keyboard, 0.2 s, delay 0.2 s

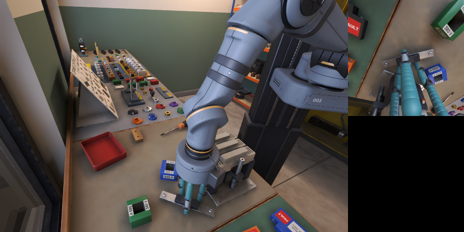R 67 475 290, -1 100 0, -98 -1 -19, 48. Base. Camera 1345, 2 54 84, 100 -4 0

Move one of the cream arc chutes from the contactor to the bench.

> r39
